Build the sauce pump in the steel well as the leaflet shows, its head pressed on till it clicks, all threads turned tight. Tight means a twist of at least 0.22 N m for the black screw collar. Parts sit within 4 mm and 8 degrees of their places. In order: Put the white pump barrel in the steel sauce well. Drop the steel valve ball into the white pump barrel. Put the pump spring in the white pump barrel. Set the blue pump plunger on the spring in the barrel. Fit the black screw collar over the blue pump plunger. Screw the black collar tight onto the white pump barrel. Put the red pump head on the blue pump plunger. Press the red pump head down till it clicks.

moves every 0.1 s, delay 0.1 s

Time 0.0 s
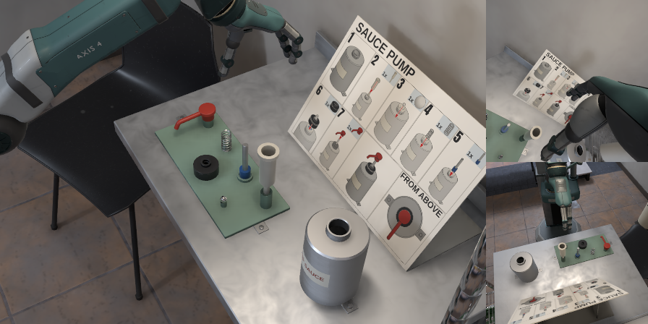C548 R505677464500600501594500535096t515488623i524605624m506606625e408670423

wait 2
Ri501500500
Ri502500500m501500500
Rm502500500
Rm502500500
hold
Ri501500500
hold
Rt500501500i500499500m500499500
R501506499t500511501i500485501m500488500
R503515498t500512501i500485501
R505528496500501500500t500514501i500487500m500488500
R507540495t500511500i500496500m500488500
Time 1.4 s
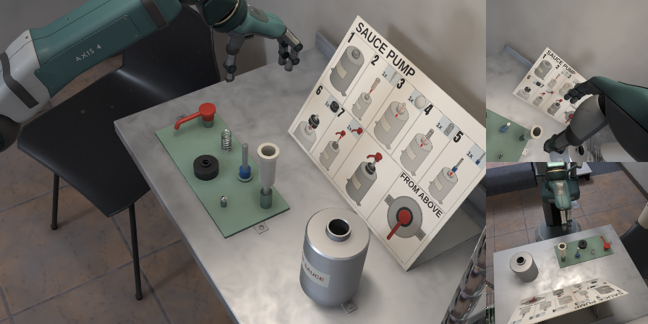C548 R506683463500600500594500535077t515500624i524590625m506594625e405668421

R507549495500501500500t500505500i500495500m500495500
R507551495t500505500m500495500
R507551495500501500500t500505500
R507550495t500515499i500494500m500493499
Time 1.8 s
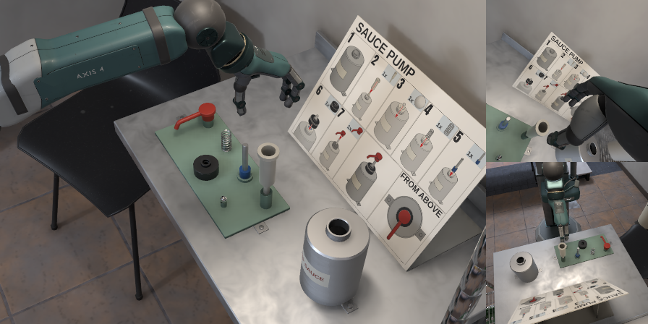C548 R509706461500600500594500533061t515509624i524585625m506586625e401665419

R505541496t500506500i500496500m500497500
R503529498t500497500i500501500m501500500
R501516499m500502500
R501507499500500500500t500494500
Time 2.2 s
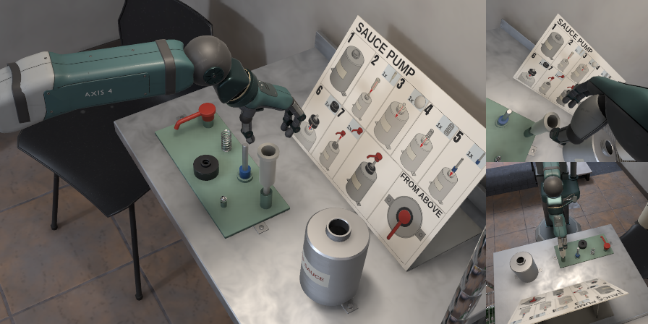C548 R510716460500600500594500533058t515511624i524584625m507585625e401665418

Rm500501500
hold
Rt500502500i500499500m500499500
R500506500t500506500i500495500m500495500
R500516500
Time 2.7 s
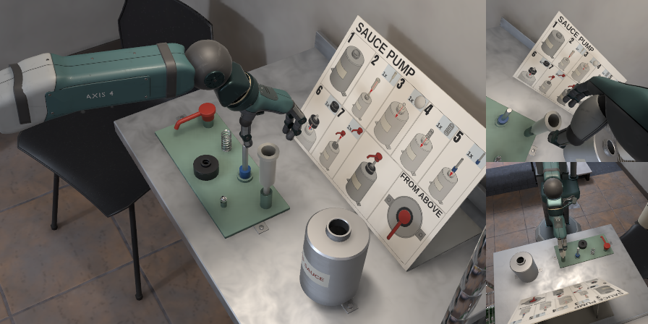C548 R511717460500600500594500533058t515511624i524584625m506584625e401665418

R500522500t500505500i500495500m500495500
R500521500t500504500i500495500m500495500
R499514499t500504500i500495500m500495500
R499507499t500504500i500495500m500495500
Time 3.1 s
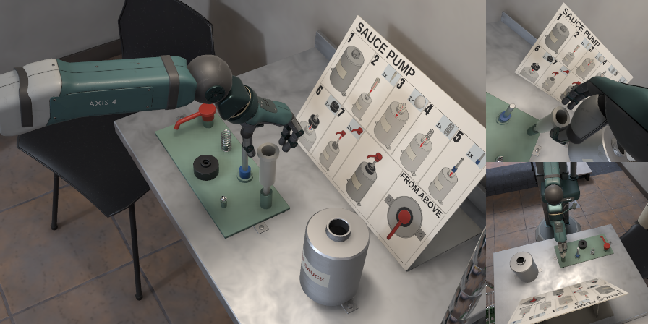C548 R510725460500600500594500533046t515516624i524577625m506577625e401665418

Rt500504500i500495500m500495500
Rt500504500i500495500m500495500
Rt500504500i500495500m500495500
Rt500504500i500495500m500495500
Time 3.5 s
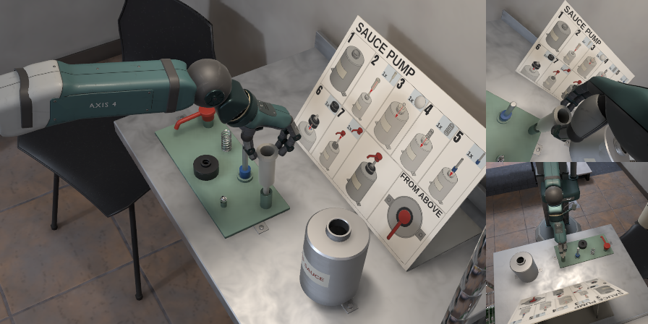C548 R510726460500600500594500533036t515520625i524571625m506572625e401665418

Rt500499500i500498500m500501500
Rt500509498i500496499m500497499
Rt501519496i499493498m500493497
Rt502522495i499491498m500490497
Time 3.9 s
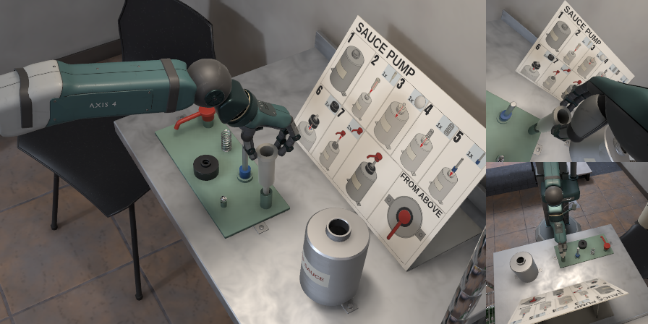C548 R510726460500600500594500533034t515521624i524570625m506571625e401665418

Rt501516496i499493498m500492497
R500497500t501516496i499491498m500491497
R500492500e500492500
R500484500e500483500
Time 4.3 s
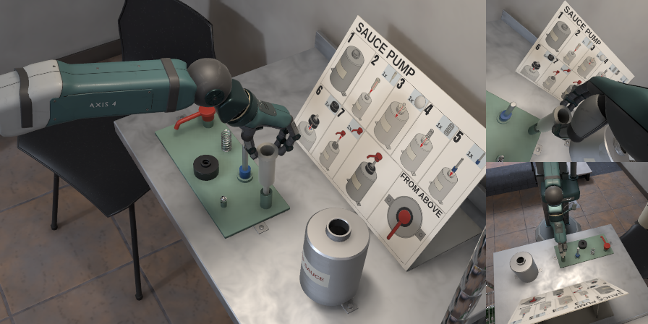C548 R510724460500600500594500533033t515522624i524569625m507571625e401664418

R500476500e500477500
R500471500e499477500
R500473500e499477500
R500476500e500477500
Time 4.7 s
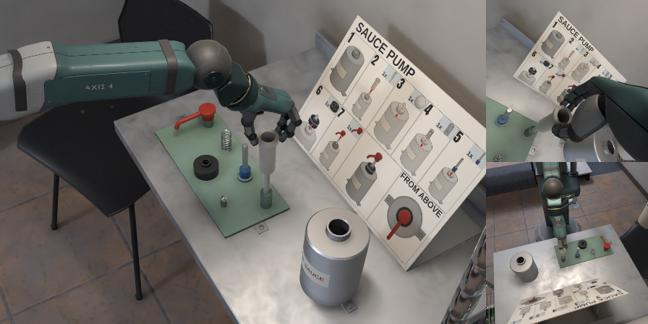C548 R510713460500600500594500533033t515522624i524569625m507571625e401655418

R500478500e500477500
R500478500e500478500
R500478500e500478500
R500478500e500478500
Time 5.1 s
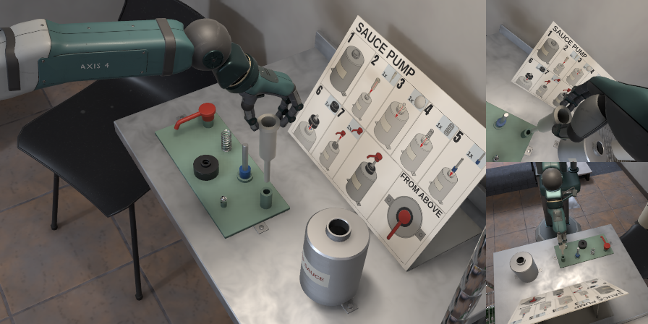C548 R510705460500600500594500533033t515522624i524569625m507571625e401646418

R500480500e500478500
R500486500e500480500
hold
Rt502517497m499491498
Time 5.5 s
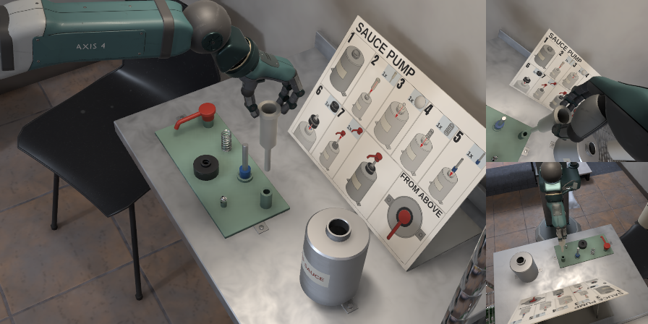C548 R510699460500600500594500533033t515522624i524569625m507571625e401638418

hold
hold
hold
R506492491500502500500
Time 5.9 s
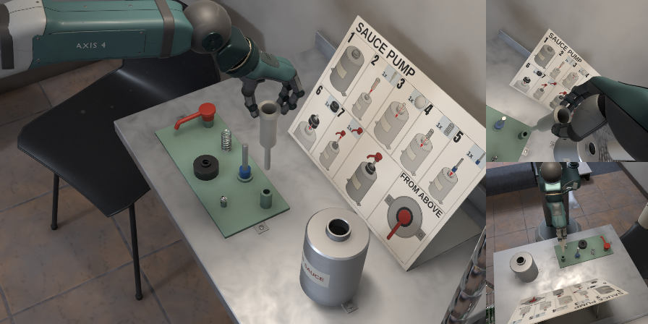C548 R510699460500600500594500533033t516522625i524569625m506570625e401639418

R512484481500504500500
R520478469500506500500t502518496
R525477461500508500500
R528478457500508500500t502519495i498491498m500491497
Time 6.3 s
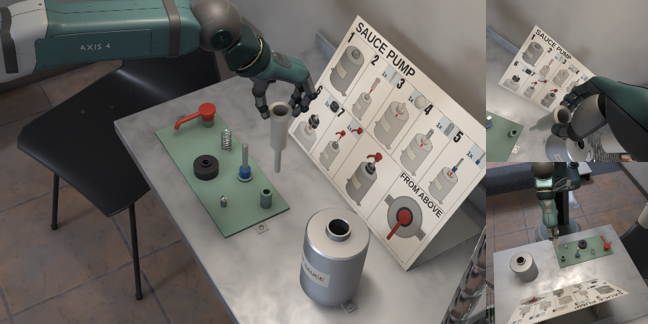C548 R519690447500600500597500524033t516522625i524569625m506570625e405640416

R529479455500508499500
R530481454500508499500t501520495i498490498
R530483453500509500500m500490497
R529487453500508500500i499489497
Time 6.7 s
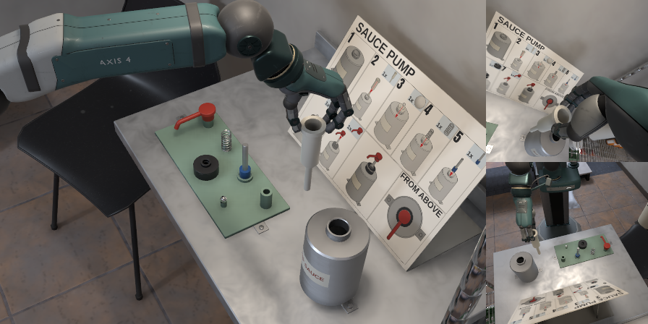C548 R529683432500600500599500514033t516522624i523570626m506570625e415647412

R528492456500507500500t501523494i499488497m500489496
R521499466500505500500
R514506478500503499500
R506505489500502499500
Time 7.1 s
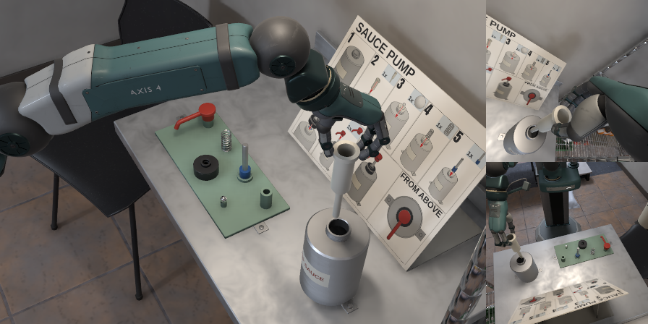C548 R539683418500600500600500506032t516522624i524569625m506570625e425656408

hold
hold
hold
R500511500
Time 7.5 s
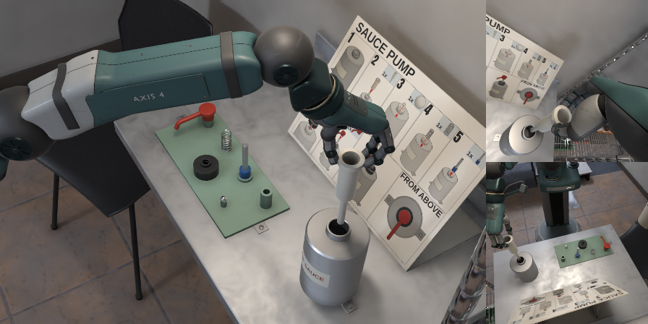C548 R539683417500600500600500505032t516522624i524569625m506570625e425656408

R500523500
R500533500
R500535500t500523494
R500535500
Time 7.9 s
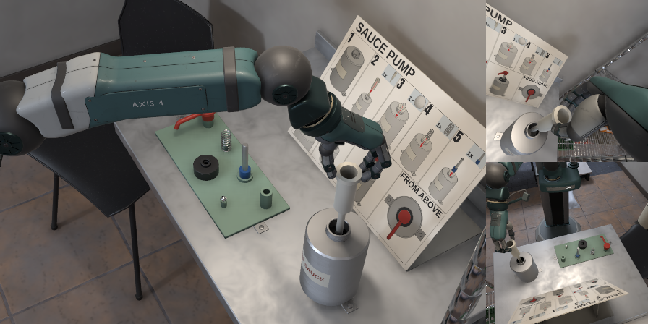C548 R539695417500600500600500505032t516522624i524569625m506570625e422653407

R500533500
R500530500
R500529500
R500531500
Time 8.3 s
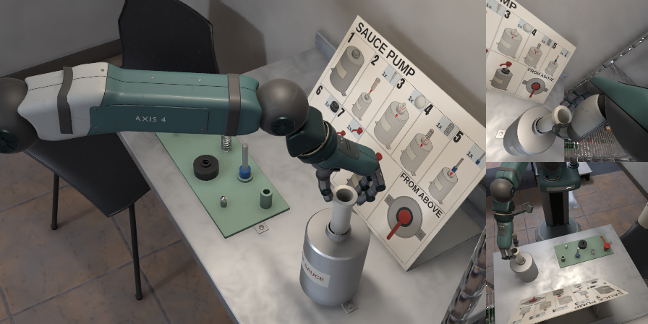C548 R539709417500600500600500505032t515522624i524569625m506570625e422653407

R500534500
R500532500
R500527500
R500520500
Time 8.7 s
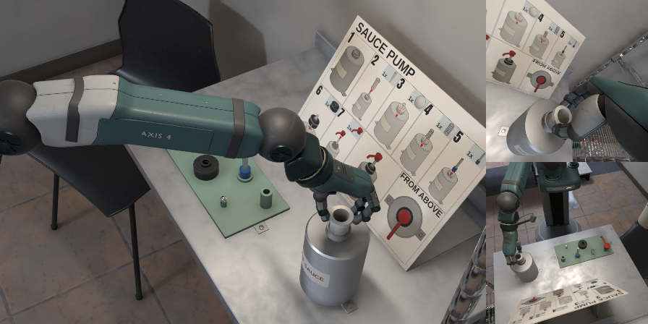C548 R539721417500600500600500505032t515522624i524569625m506570625e423654407

R500514500
hold
R500502500
hold
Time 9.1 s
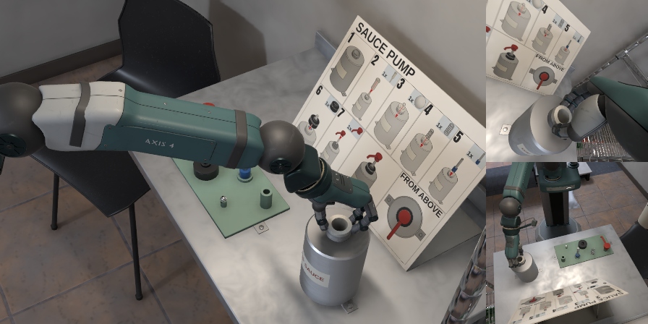C548 R539724417500600500600500505032t515522624i524569625m506570625e424655408

hold
R500499500t501512497i499494498m500494498
Rt501500500i500499500m500499500
R500498500t500498500i500502500m500502500
R500497500t500497500i500504500m500504500
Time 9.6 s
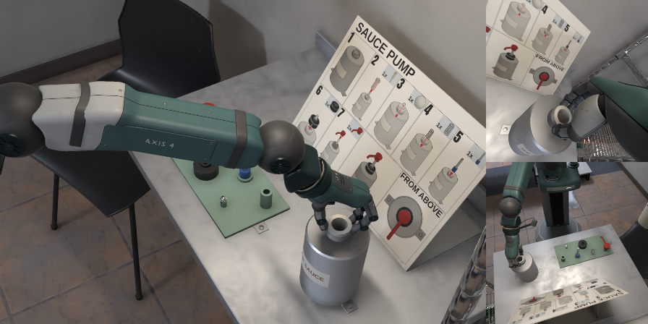C548 R539724417500600500600500505035t515520624i524570625m506571625e424655408

R499491501t500495500i500508500m500507500
R496487503500499500500
R486493511500498500500t500498500i500504500m500503500
R476505521500496500500
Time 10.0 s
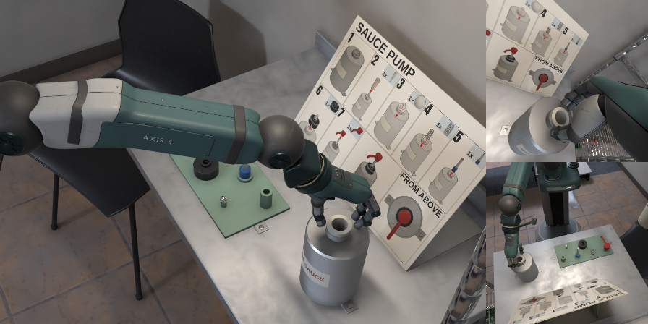C548 R538721418500600500600500506047t515516625i524577625m506578626e421652408

R467515529500495500500
R461521534500494501500
R457529537500493502500m501499501
R460527538500492501500
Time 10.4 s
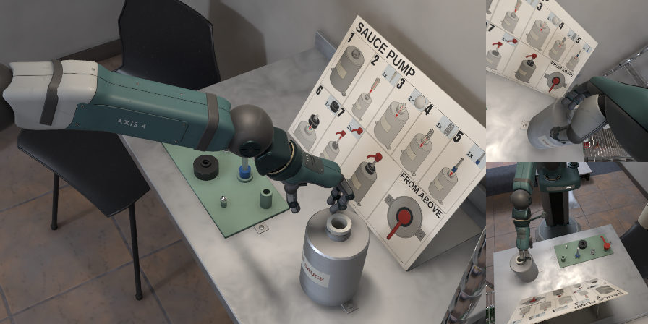C548 R524727429501600500599499513047t515516624i524578625m506578625e412645412

R459525537500492501500
R459525536500492501500
R460526536500492501500
R460526536500492501500
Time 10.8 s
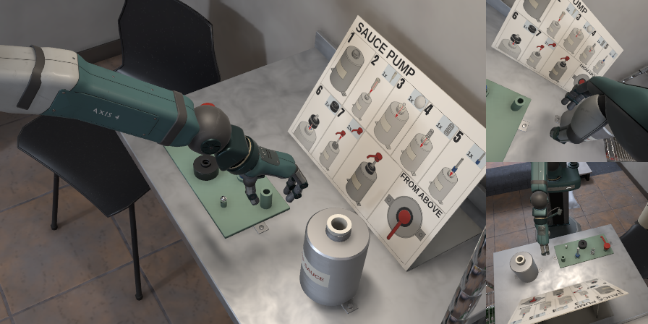C548 R508737443500600499597500524047t515516624i524578625m507577625e405641416

R461527535500492500500
R463527533500492500500
R472522526500494500500
R481516518500496501500
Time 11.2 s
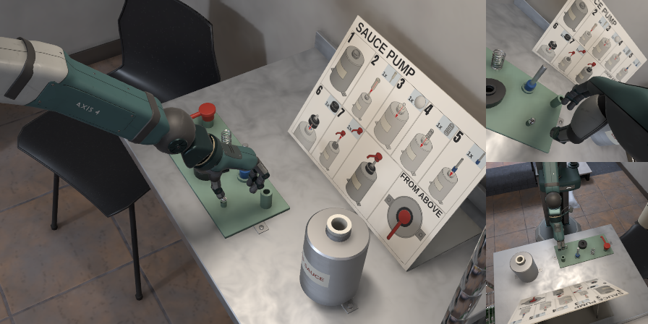C548 R493748456501600500594500535046t515516624i524578625m507577625e402640420

R491509509
hold
hold
R500500501
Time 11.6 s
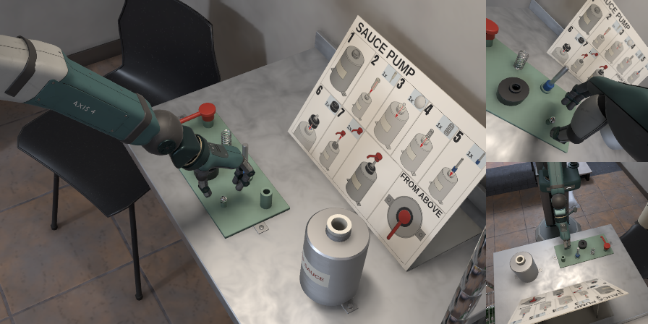C548 R489751460500600500593500537046t515516624i524578625m507577625e403640421

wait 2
R499510500t500505500i500495500m500495500
R499519500
R500522500500500500500t500505500i500495500m500495500
R501517500t500504500i500495500m500495500
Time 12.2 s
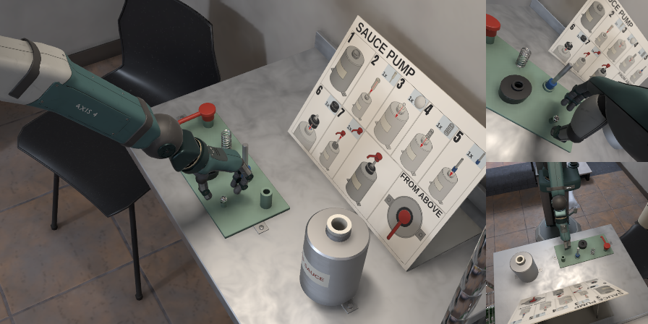C548 R489756460500600500593500537038t515520624i524573625m507573625e406642422

R500510500t500504500i500495500m500495500
Rt500504500i500495500m500495500
Rt500504500i500495500m500495500
Rt500505500i500495500m500495500
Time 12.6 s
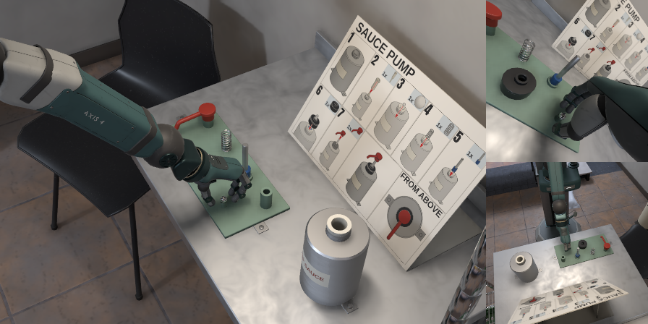C548 R489760460500600500593500537027t515525625i524567625m507567626e407643423

Rt500505500i500495500m500494500
Rt500505500i500495500m500494500
Rt500505500i500495500m500494500
Rt500505500i500494500m500494500
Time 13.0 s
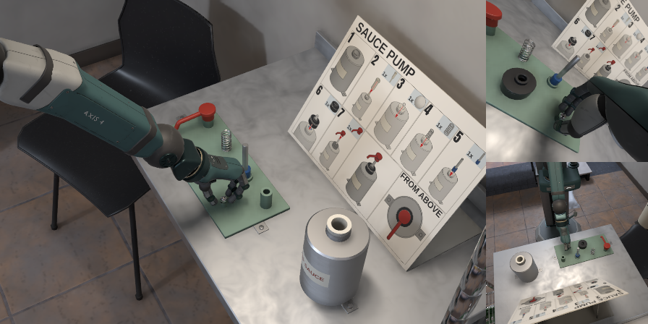C548 R489759460500600500593500537016t516530625i524562626m507560626e407643423

Rt500505500i500494500m500494500
Rt499505500i500494500m500500499
Rt499500500i500494500
Rt500504499i499498499m500496499
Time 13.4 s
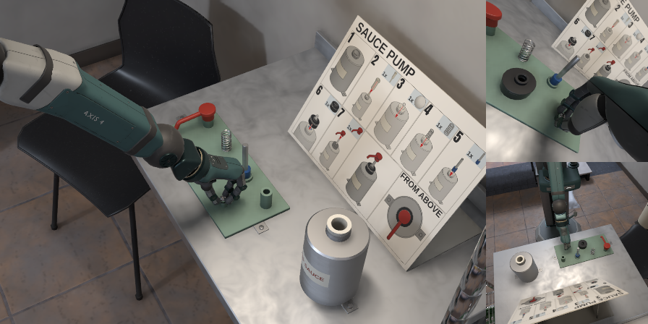C548 R489759460500600500593500537008t515533625i525556626m507557626e407643423

Rt501508497i498497498m499493498
Rt502512496i498497498
R500498500i499496498
R502488498t501510497i499495498
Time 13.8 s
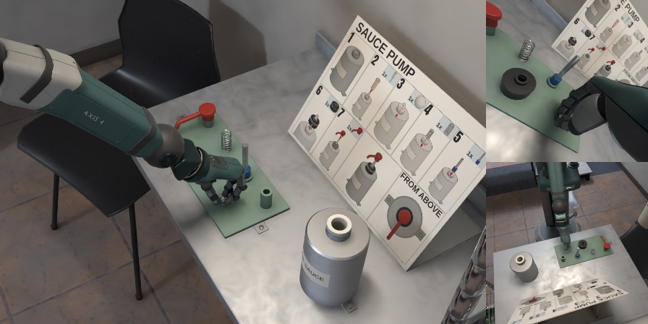C548 R489759460500600500593500537006t515535624i524555626m506556626e407643423

R505477495500501500500m500494498
R514467487500504500500
R523463479500506500500
R531462474500507500500
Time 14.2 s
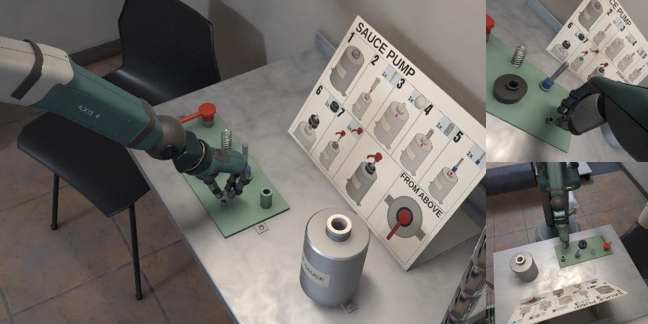C548 R493749456500600500594500534005t516535624i524555625m506556626e403640419

R533464471500507500500
R534466470500507500500
R535467469500507500500
R536468468500507500500
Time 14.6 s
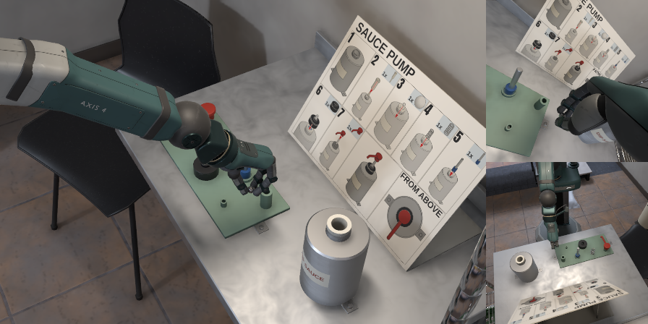C548 R506735445500600500597500524005t516535624i524555625m506555626e405640415

R536469467500507500500
R537471466500507499500
R537472466500506499500
R538475466500506500500
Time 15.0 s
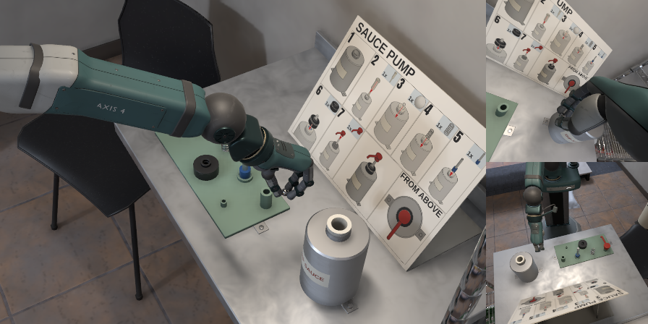C548 R521723432500600500599500515005t516535624i524555625m506555626e411644411

R538479466500506500500
R535490469500505499500
R528501474500504499500t500509498m500494497
R517511484
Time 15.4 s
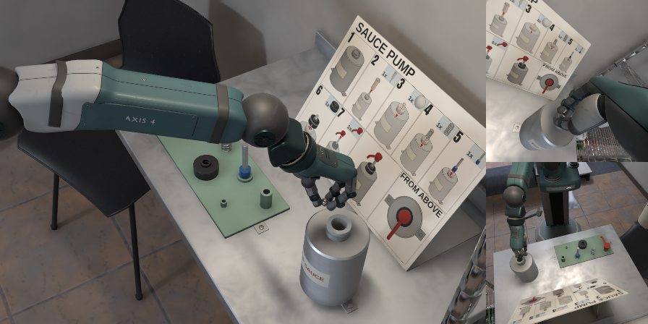C548 R536716420500600500600500507005t516535624i524555625m506555626e421652408

R507516494500501500500
R501512498
hold
R499500499500500499500
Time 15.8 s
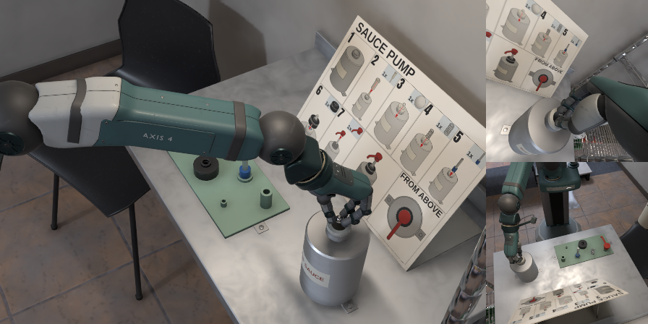C548 R539721417499600500600501505006t516534625i524555625m506555626e423654408

hold
hold
Rt500508497i499497499m500495497
Rt500503499i500499499m500498499
